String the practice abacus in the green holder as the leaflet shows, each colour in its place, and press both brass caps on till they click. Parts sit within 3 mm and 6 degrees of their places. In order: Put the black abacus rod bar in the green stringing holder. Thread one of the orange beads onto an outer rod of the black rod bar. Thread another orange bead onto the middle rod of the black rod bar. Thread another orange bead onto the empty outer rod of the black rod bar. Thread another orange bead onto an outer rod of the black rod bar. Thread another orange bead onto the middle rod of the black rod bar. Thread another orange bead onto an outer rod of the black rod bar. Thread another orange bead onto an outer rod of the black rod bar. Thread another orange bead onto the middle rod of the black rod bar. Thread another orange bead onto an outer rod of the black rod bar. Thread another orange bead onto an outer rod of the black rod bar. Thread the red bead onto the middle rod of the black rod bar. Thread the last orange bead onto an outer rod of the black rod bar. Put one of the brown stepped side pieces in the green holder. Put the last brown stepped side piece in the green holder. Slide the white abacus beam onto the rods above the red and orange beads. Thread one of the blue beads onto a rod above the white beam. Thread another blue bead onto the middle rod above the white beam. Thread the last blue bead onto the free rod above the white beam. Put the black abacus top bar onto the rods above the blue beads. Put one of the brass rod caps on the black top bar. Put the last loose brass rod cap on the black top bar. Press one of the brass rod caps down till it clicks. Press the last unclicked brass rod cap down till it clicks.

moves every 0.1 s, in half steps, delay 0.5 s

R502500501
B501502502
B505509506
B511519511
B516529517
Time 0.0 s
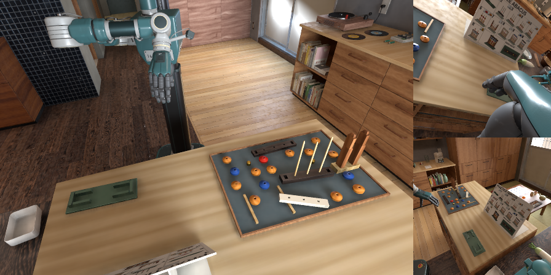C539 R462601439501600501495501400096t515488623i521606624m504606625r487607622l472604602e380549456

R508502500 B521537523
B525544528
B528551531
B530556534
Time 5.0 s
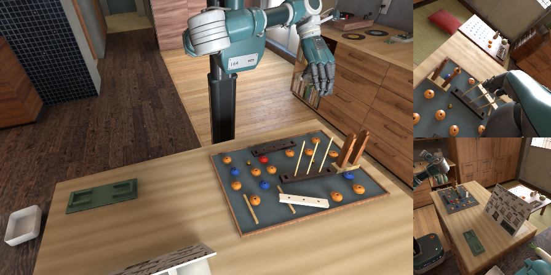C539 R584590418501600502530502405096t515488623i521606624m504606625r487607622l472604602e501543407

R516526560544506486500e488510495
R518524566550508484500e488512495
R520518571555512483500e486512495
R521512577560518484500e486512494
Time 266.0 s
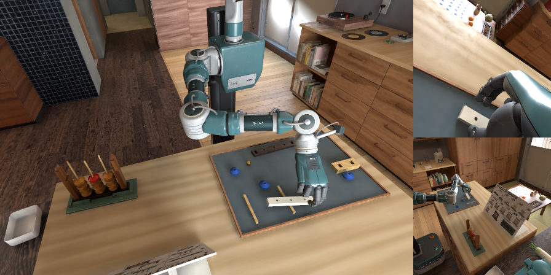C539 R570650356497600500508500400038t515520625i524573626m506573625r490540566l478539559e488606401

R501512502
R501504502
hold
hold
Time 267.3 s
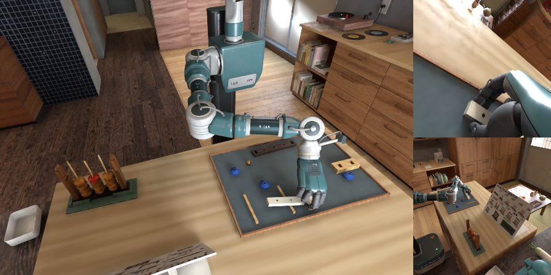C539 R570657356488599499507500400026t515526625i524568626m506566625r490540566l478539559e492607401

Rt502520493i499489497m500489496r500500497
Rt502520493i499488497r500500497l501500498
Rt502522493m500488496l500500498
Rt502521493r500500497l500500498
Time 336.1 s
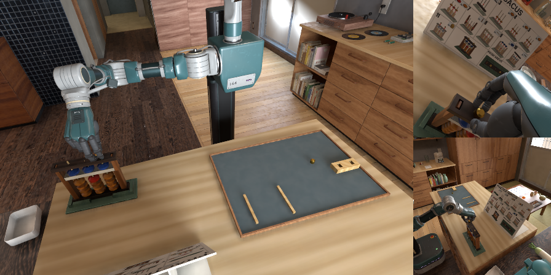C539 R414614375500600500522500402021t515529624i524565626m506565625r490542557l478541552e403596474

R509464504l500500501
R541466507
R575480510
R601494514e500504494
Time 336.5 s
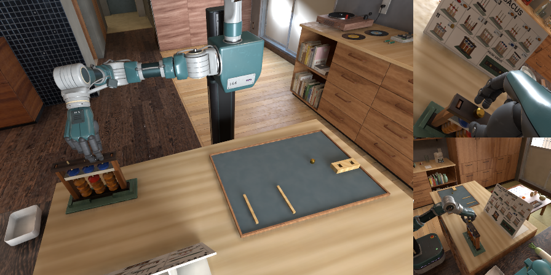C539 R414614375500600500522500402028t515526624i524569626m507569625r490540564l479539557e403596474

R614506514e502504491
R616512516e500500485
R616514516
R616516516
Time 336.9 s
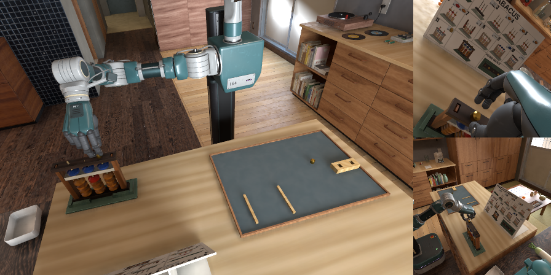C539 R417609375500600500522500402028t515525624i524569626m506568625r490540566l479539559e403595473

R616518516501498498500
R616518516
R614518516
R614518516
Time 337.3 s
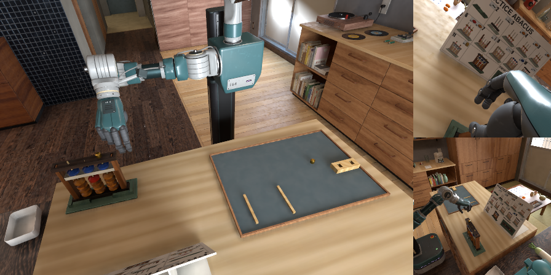C539 R438610378499600500522500402028t515525624i524569626m506568625r490540566l479539559e404595471

R614520516e527490430
R616522516e534488426
R615522518e540488420
R615522518e549492414
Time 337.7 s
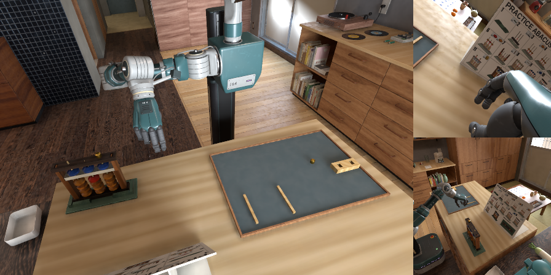C539 R462614381500600500522500402028t515525624i524569626m506568625r490540566l479539559e405594463

R614522516e559490411
R614522516502500499500
R614522516
R614524516
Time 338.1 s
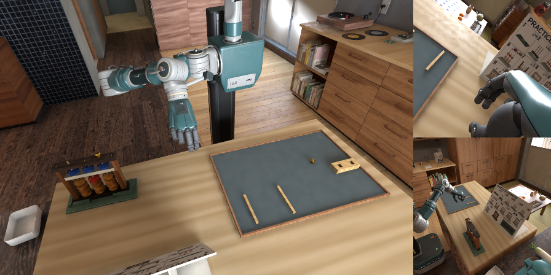C539 R486618384500600500522500402028t515525624i524569626m506568625r490540566l479539559e411592448

R612524517
R612524517e603496430
R612526517
R612524517
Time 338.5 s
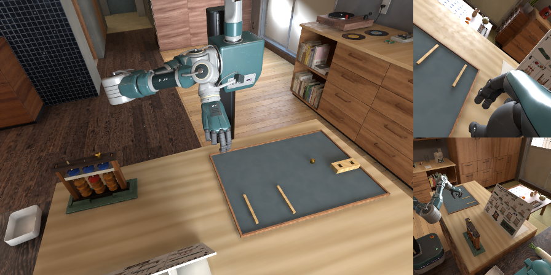C539 R509623387500600500522500402028t515525624i524569626m506568625r490540566l479539559e424590429

R613526519
R612528517e613506465
R612528517
R612528515500500500500
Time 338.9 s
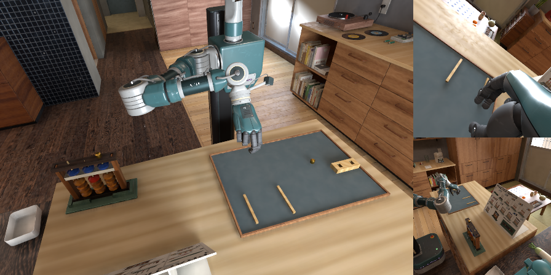C539 R532628390500600500522500402028t515525624i524569626m506568625r490540566l479539559e444590412

R611530517
R606532516
R597532515e592514504
R574530511
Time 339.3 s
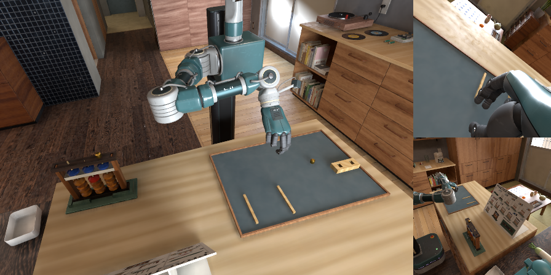C539 R555634393500600500522500402028t515525624i524569626m506568625r490540566l479539559e468591402

R548524508
R522514504
hold
hold
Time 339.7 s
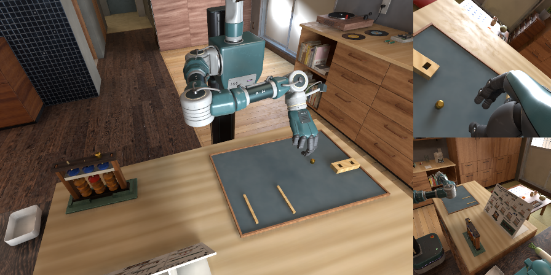C539 R578640396499600500522500402028t515525624i524569626m506568625r490540566l479539559e492594400

hold
R499514502
R499530502500498500500
R497540503
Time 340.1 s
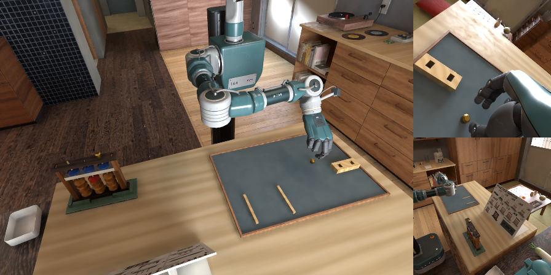C539 R589645397500600500522500402028t515525624i524569626m506568625r490540566l479539559e503596401

R499540502
R499538502
R501532502
R501518502e500502500
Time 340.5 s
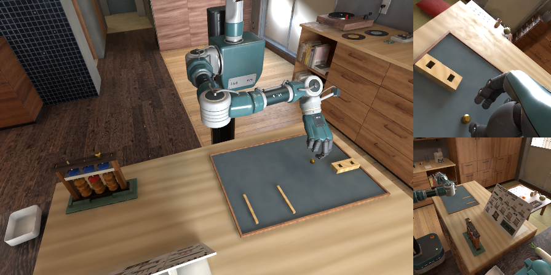C539 R589646397500600500522500402028t515525624i524569626m506568625r490540566l479539559e503597401

Re500500500
hold
hold
Rt500503500i500495499m500498500
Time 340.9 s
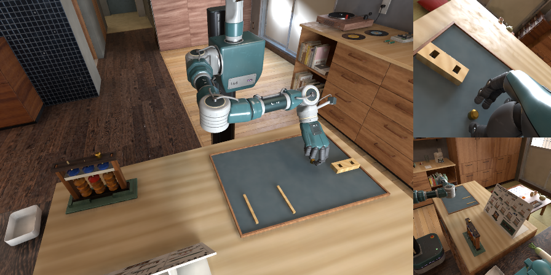C539 R589654397500600500523500403028t515525624i524569626m506568625r490540566l479539559e502602401

Rt500505500i500493499m500495500
Ri500494500
Rt500504500i500496500m500495500
Rt500504500i500496500m500495500
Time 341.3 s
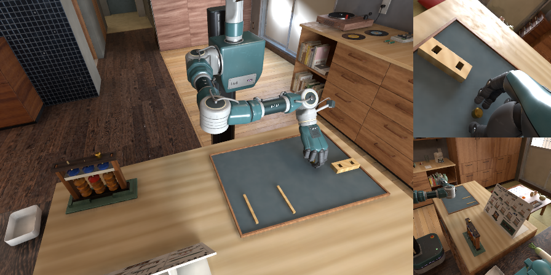C539 R589657397500600500523500403028t515525624i524569626m506568625r490540566l479539559e502603401

Rt500504500i500495500m500495500
Rt500504500i500495500m500495500
Rt500502500m500495500
Rt500499500i499500500m500495500
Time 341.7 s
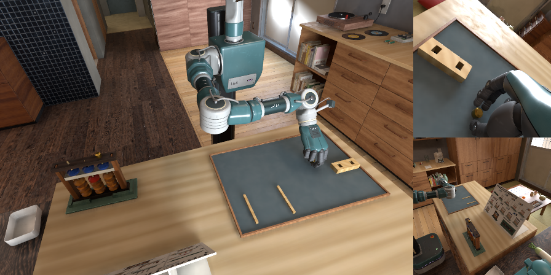C539 R589657397500600500523500403019t515529624i524563625m506564625r490540566l479539559e502603401

Rt500505499i499497499m500499499
R501498502t501510497i499495498m500499498r500500498l500501499
R496484501t501511497r500500497l501501497
R488466501m500497498
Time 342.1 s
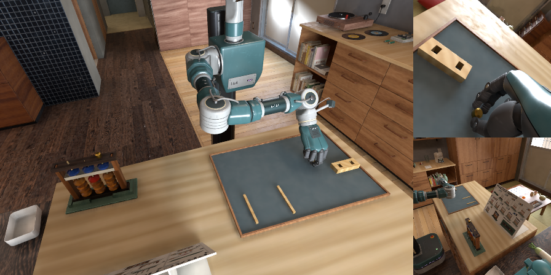C539 R589657397500600500523500403011t515533625i524559626m506559625r490540566l479539559e502603401

R460454497r500500497l501501497
R428454493i499494499r500500497e427470491
R404456489t501509497i498494498m499496499l500500498e401474494
R395456487t501510497i498493498r500500497l500500498e392476501
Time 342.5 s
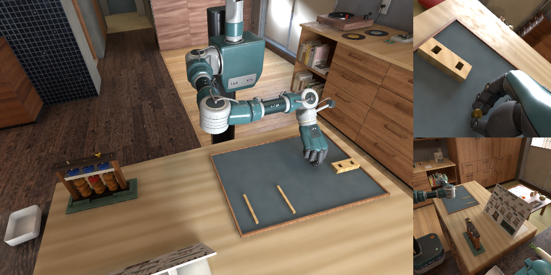C539 R589657397500600500523500403009t515533625i524558626m507557625r490540565l478539559e502603401

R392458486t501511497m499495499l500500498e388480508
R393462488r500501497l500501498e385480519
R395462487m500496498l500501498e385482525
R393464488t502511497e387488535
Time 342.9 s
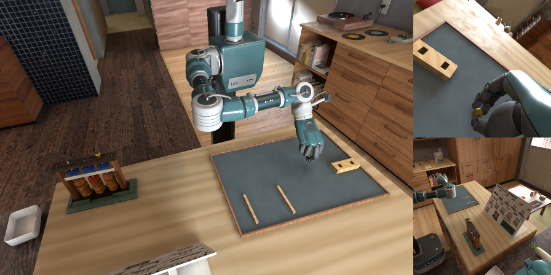C539 R581649396500600500523500403009t515534624i524558626m507558625r490540562l479540555e494598400

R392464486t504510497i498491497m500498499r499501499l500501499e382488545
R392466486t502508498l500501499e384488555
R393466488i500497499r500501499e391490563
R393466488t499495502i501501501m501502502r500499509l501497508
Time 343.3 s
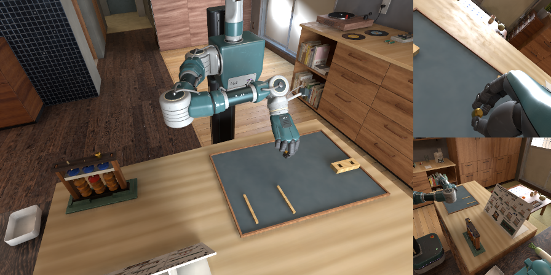C539 R558640393500600500523500403008t514535624i524558626m506557625r490540559l479540553e471594402

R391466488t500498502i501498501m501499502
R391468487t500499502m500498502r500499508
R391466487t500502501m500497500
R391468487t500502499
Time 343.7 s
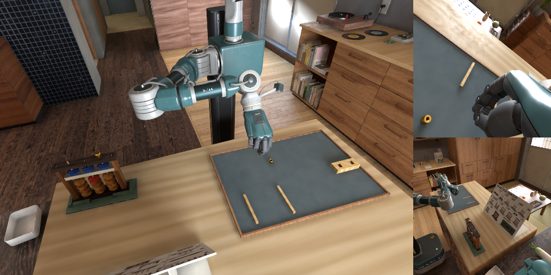C539 R536633390500600500523500403000t516543622i523552624m506553623r490542557l478542551e447591410

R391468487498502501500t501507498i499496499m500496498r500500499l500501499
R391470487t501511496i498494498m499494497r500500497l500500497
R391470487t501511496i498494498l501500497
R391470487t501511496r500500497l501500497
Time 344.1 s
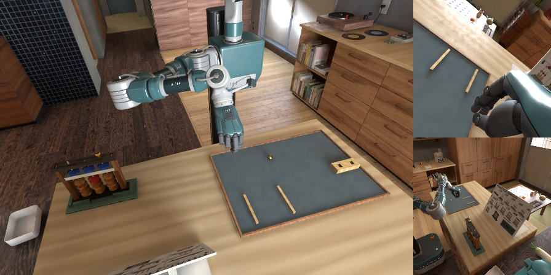C539 R513626387500600500523500403000t515540624i524552626m507553625r490540565l479539559e426591426

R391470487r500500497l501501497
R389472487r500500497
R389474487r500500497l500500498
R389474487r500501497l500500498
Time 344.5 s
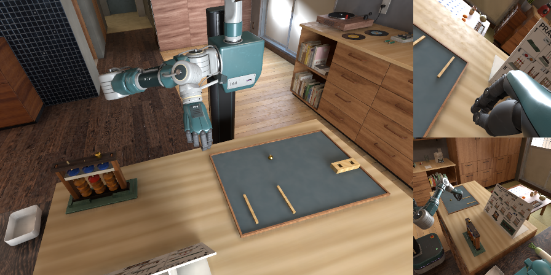C539 R490620383500600500522500402000t515542624i524550625m506551625r490540565l479539558e413592444

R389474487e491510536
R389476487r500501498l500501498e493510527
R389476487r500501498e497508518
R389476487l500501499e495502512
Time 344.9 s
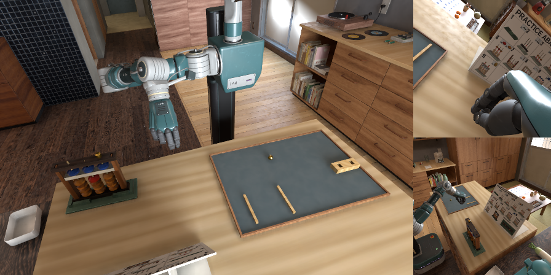C539 R467614380500600500522500403000t515543624i523550625m506550625r490540561l479540554e406593459

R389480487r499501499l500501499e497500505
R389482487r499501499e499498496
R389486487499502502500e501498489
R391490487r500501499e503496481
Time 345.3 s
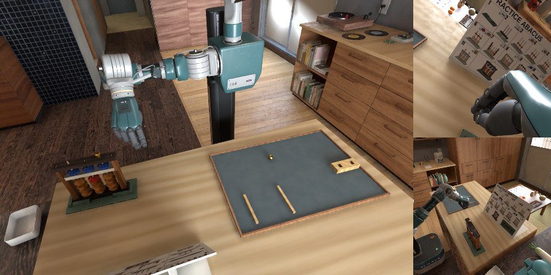C539 R443609377501600501522501403000t515543624i523550625m506550625r490541558l479540552e404595467

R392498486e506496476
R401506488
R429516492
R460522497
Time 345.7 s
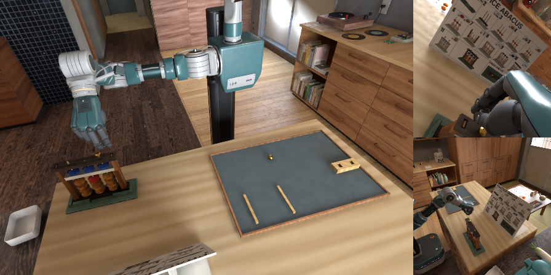C539 R420605374501600501522501403000t515543624i523550625m506550625r490542556l478541551e404595468

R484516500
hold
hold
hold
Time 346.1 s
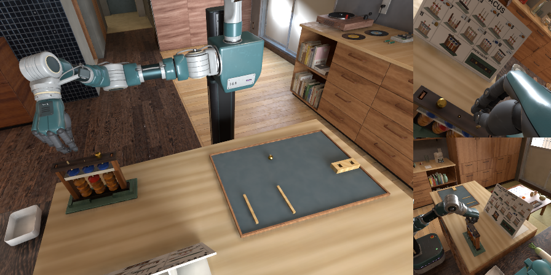C539 R397605370501600501522500402000t515543624i523550625m506550625r490543556l478541551e405594463

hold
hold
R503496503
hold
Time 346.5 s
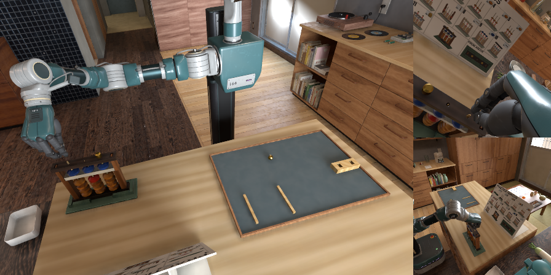C539 R392608370501600501522500402000t515543624i523550625m506550625r490543556l478541551e405594463

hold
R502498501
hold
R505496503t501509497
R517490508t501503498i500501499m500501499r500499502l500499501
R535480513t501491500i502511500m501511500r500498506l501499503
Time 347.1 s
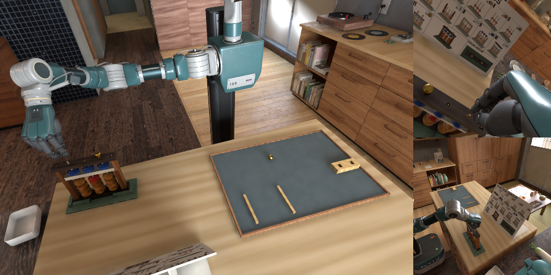C539 R392608370500600501522500402000t515543624i523550625m506550625r490543556l478541551e405594463

R565478519t500483500i502517500m500514500l501498507
R590482527t500482501i501514501m500516501r500499508l500499505
R607488533i499510500r500499505l500499503
R613494533l500500502
R615498533
R615500533r500500501l500500502
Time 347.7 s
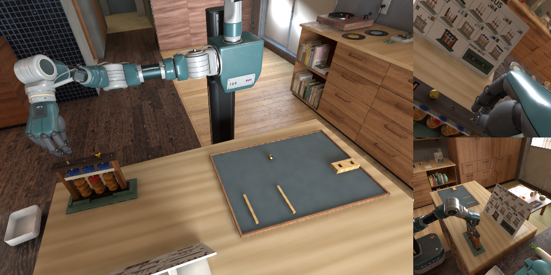C539 R399605371500600500522500402008t515536624i525559625m506559625r490541561l479540554e405594465

R615502533i500501500
R615506533
R613508533501498498500
R613510533
